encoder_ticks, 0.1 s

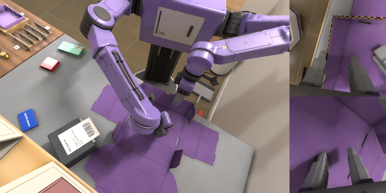R joints 106 9 63 63 -9 -81 30, 541 53 27, -25 46 -85, -43 73 52, 36. L joints 136 33 58 124 -53 -74 1, 421 76 68, 24 -4 -97, 96 -16 25, 41. Torso joints 590. Base. Camera 748 -55 618, -47 -1 -88, -23 97 12
3249,2152,2766,2769,1941,1126,2395,36,3595,2419,2706,3457,1449,1209,2059,41,590,0,0,2048

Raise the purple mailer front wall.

3242,2150,2765,2767,1946,1122,2396,36,3570,2402,2710,3394,1497,1187,2011,40,590,0,0,2048
